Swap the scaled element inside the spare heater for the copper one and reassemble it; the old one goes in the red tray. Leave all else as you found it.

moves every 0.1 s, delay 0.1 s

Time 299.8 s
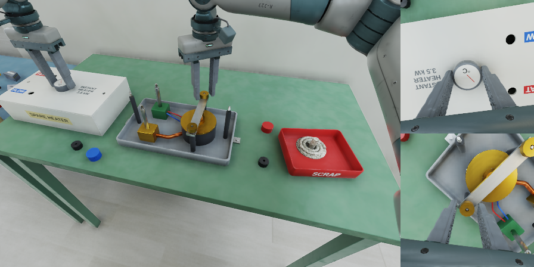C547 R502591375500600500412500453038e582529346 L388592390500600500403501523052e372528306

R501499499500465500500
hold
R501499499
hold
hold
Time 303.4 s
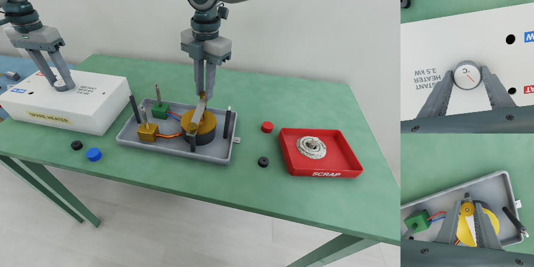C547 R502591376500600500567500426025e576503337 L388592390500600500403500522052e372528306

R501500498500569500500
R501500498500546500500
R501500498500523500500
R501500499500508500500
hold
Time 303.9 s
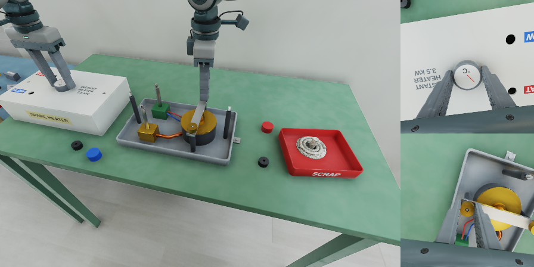C547 R503591376500600500489500401025e573496334 L388592390500600500403500522052e372528306

hold
R501500499500500500513
hold
hold
hold
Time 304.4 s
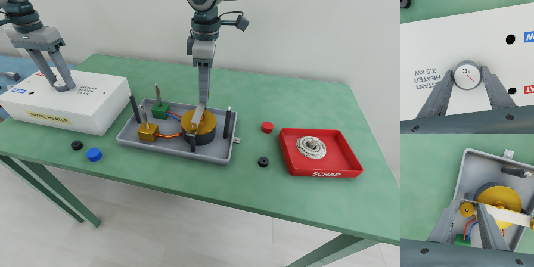C547 R503591375500600500487500401038e572496334 L388592390500600500403500522052e372528306

R501498499500498500500
R501499499500479500500
R501499499500455500500
R501500499500435500500e509521510
R501500499500426500500
R501499500500422501500
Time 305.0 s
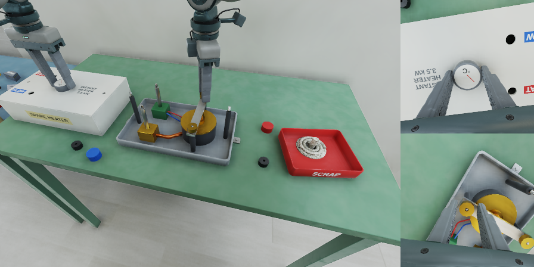C547 R503591375500600500526500403038e574500336 L388592390500600500403500522052e372528306

R500499499500421500500
R501499500500421500500e507523510
R501499499500422500500
R501499499500423500500
R501499499500424500500
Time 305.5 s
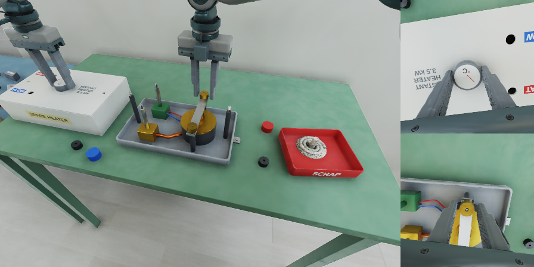C547 R503591375500600500598500481038e578508339 L388592390500600500403500522052e372528306

R501500499500424500500e503520508
R501500499500425500500
R500499499499425500500
R501499499499425500500e501517506
R501499499499425500500
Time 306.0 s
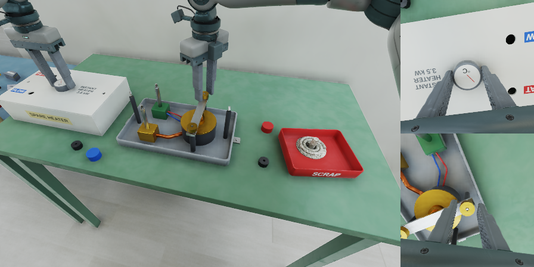C547 R503591375500600500563500578038e581516342 L388592390500600500403500522052e372528306

R501500499500425500500
R501499499500425501500e500515505
R501499499500425500500
R501499500500425500500
R501500499500425500500
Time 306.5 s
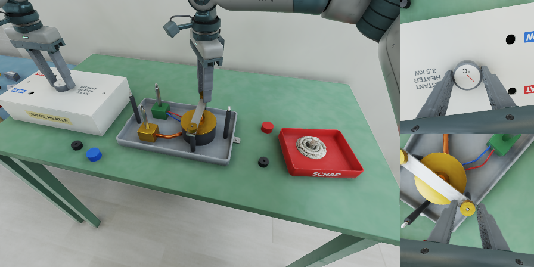C547 R503591375500600500462500592038e582522344 L388592390500600500403500522052e372528306

R500500499500425500500e499513504
R501499499500425500500
R500499499500425500500
R501499499500425500500
R501499499500425500500e498511503
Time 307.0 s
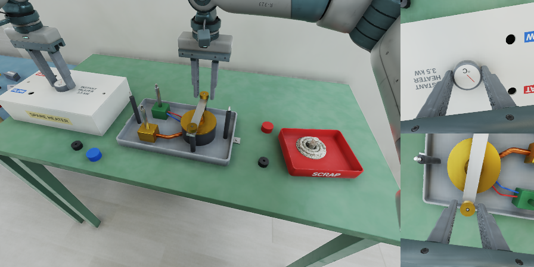C547 R503591375500600500401500511038e582527345 L388592390500600500403500522052e372528306

R501499499500425500500
R501499499500428500500
R501499499500447500500
R501500499500470500500
hold
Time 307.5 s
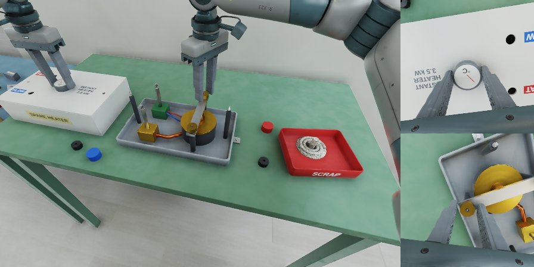C547 R503591375500600500438500421038e583531346 L388592390500600500403500522052e372528306

R500499499
hold
hold
hold
R501499499500500500462
hold
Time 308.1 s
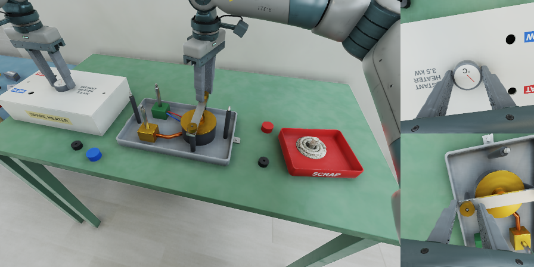C547 R502591375500600500447500416038e582532346 L388592390500600500403500522052e372528306

hold
hold
R501499499500502500500
R501499499500521500500
R501499499500544500500e498493499
R501499499500563500500
